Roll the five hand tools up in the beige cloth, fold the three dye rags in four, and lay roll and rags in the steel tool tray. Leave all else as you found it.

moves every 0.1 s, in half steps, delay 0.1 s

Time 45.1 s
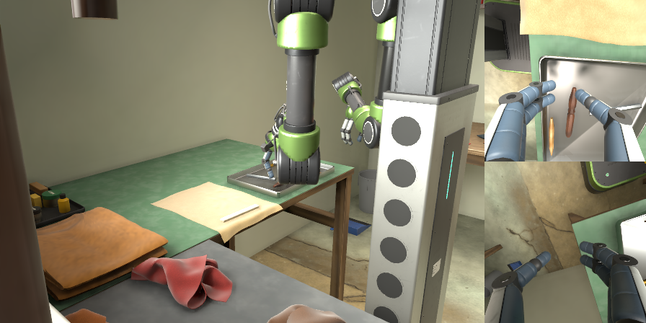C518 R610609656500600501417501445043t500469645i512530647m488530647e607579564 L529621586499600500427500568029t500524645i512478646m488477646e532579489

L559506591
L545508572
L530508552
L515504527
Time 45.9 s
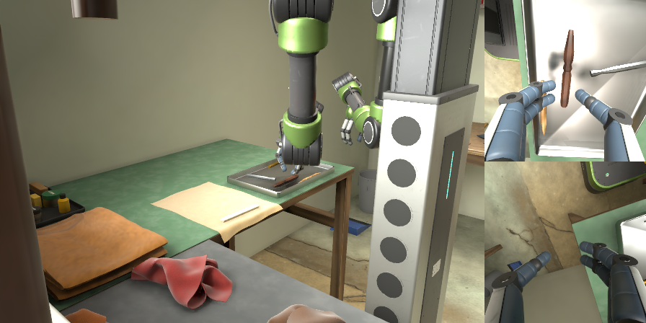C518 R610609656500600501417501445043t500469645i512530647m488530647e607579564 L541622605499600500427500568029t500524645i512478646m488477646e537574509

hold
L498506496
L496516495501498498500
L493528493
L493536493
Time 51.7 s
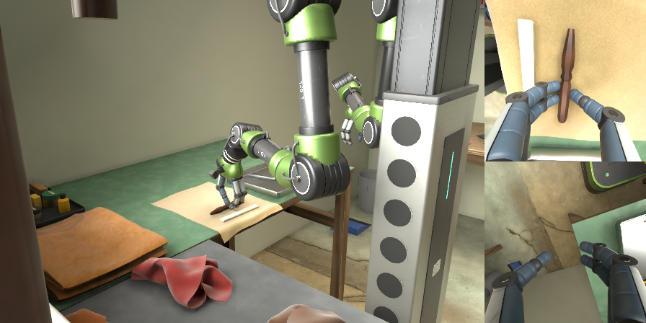C518 R609609656500600501417501445043t500469645i512530647m488530647e607579564 L489631551500600500428500569013t500515645i512485646m488485646e540577461

Lt500503500i500497500m500497500
Lt500504500i500496500m500496500
Lt500507500i500495500m500495500
Li500496500
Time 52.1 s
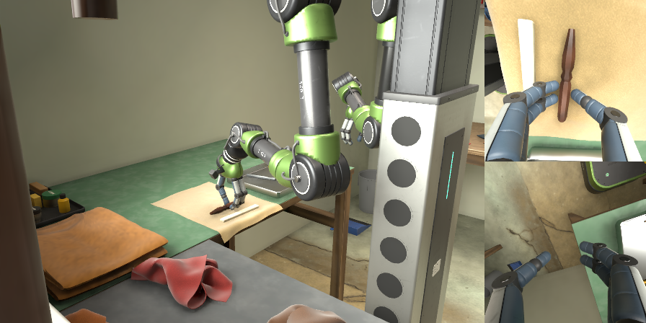C518 R609609656500600501417501445043t500469645i512530647m488530647e607579564 L489631551500600500428500569019t500518645i512481646m488481646e540577461

hold
hold
Li500499500m500499500
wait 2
L501486498
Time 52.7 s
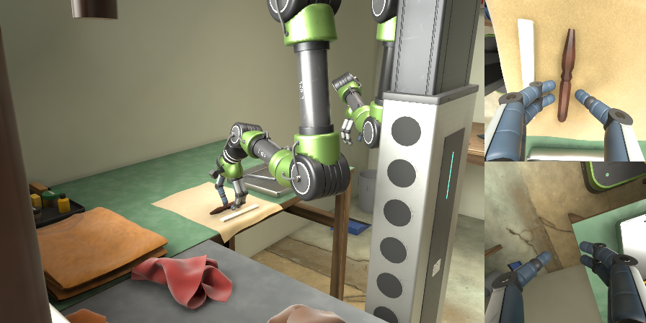C518 R609609656500600501417501445043t500469645i512530647m488530647e607579564 L489631551500600500428500569029t500524645i512477646m488477646e540577461

L503474502t500505500i500495500m500495500
L519460515500502500500t500507500i500493500m500493500
L536456532
L559464555t500504500
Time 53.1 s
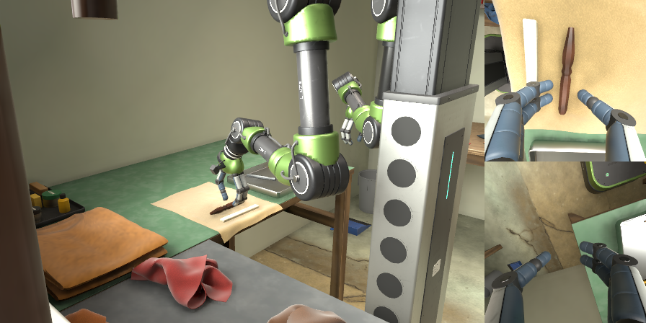C518 R609609656500600501417501445043t500469645i512530647m488530647e607579564 L490627552500600500428500570039t500529645i512472647m488472646e539577462

L575476571
L587486582500498500500
L591490587
L592492588
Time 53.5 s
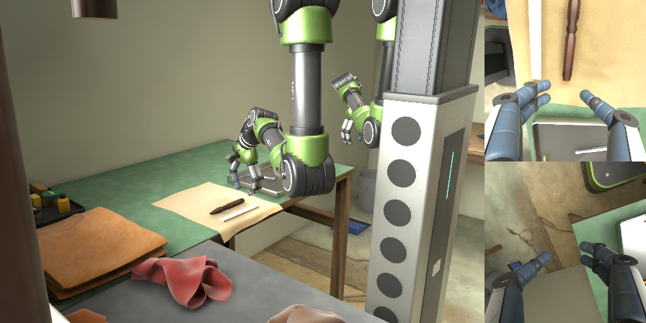C518 R609609656500600501417501445043t500469645i512530647m488530647e607579564 L502623564500600500428500570044t500531645i512470647m488470646e534579467

L594492589
L594492589501498498500
L592492588
L592492588
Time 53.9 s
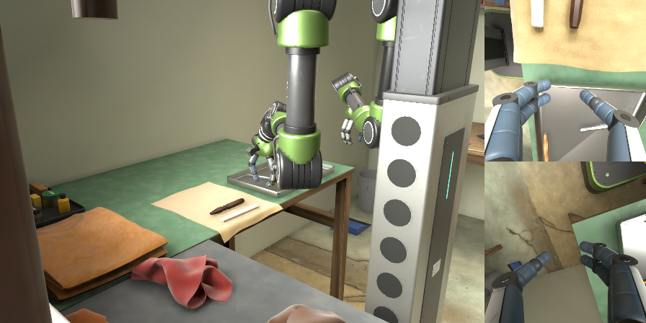C518 R610609656500600501417501445043t500469645i512530647m488530647e607579564 L518622579499600500428500569044t500531645i512470647m488470646e531579480

L592492588501498498500
L592492588
L592492588500498500500
L592492588
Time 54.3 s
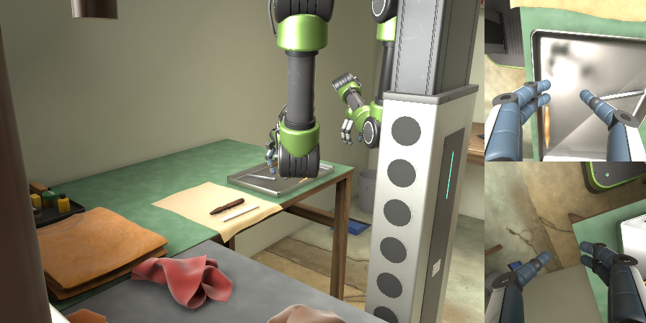C518 R610609656500600501417501445043t500469645i512530647m488530647e607579564 L533621594500600500427500568044t500531645i512470647m488470646e533578495

L591494587500498500500
L588502580
L582512571501498498500
L566518555
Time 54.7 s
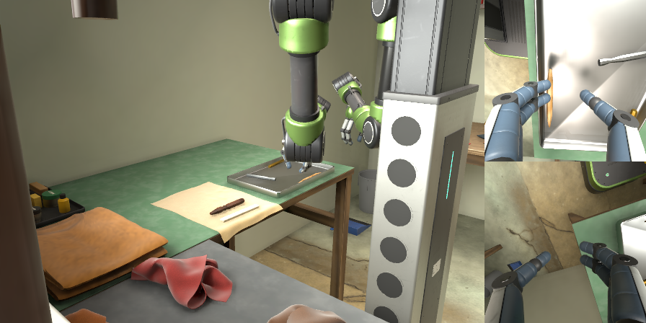C518 R610609656500600501417501445043t500469645i512530647m488530647e607579564 L548621608499600499426500567044t500531645i512470647m488470646e539573512

L547516537
L525510520
L513504506
hold
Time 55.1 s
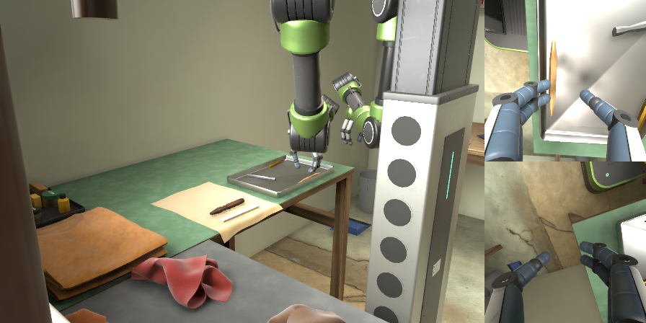C518 R610609656500600501417501445043t500469645i512530647m488530647e607579564 L556624615500600500426500567044t500531645i512470647m488470646e544569520

hold
hold
L499506497
L501512496500498500500
L501518496
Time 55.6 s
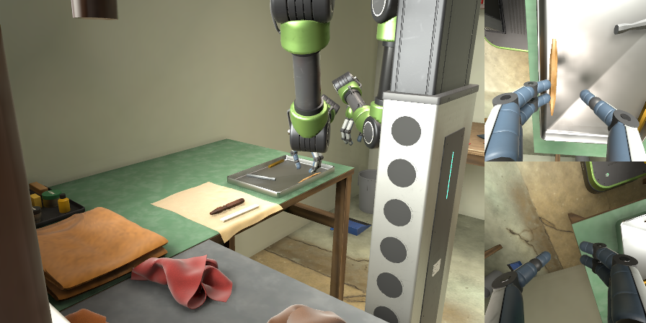C518 R610609656500600501417501445043t500469645i512530647m488530647e607579564 L556624615500600500426500567044t500531645i512470647m488470646e544569520

L502518494
L502512497
hold
hold
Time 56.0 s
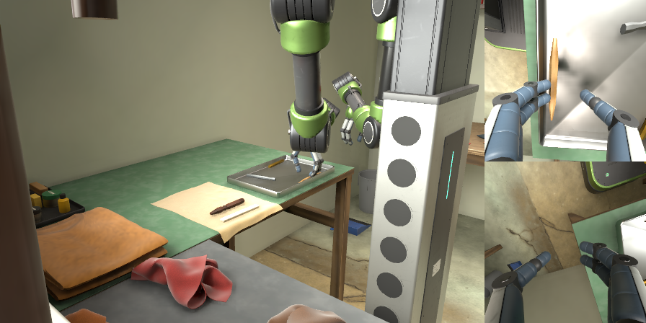C518 R610609656500600501417501445043t500469645i512530647m488530647e607579564 L556627614500600500425500566044t500531645i512470647m488470646e544569520

L499500497
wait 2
L499500497
L499504497
L498506499
L497506501
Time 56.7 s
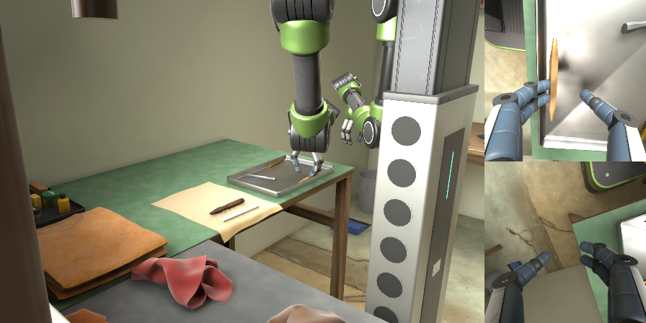C518 R610609656500600501417501445043t500469645i512530647m488530647e607579564 L556627614500600500425500566044t500531645i512470646m488470646e544569520

L494504501
L493502503
L492500504
L492500504
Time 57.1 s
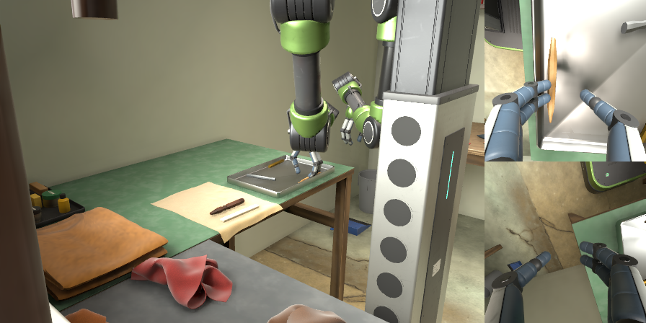C518 R610609656500600501417501445043t500469645i512530647m488530647e607579564 L556628615500600500425500566044t500531645i512470646m488470646e544569521

L492500504
L492500504i500499501
L491500506
L491500506
